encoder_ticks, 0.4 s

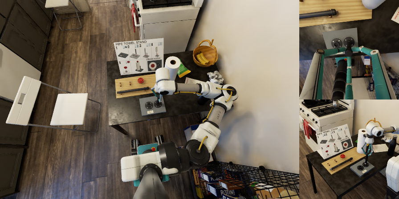R joints 82 50 -75 134 89 -100 -151, 449 -142 183, 0 0 -100, -58 -81 0, 25, tips 0 -20 199, 15 8 201, -17 10 200. Torso joints 315. Camera 88 -16 1075, 37 -5 -93, -15 -99 0
2978,2614,1199,3576,3058,912,330,25,0,-20,199,15,8,201,-17,10,200,315

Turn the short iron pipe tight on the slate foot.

2970,2613,1208,3576,3055,908,793,7,0,1,192,-10,-5,189,10,-7,188,315
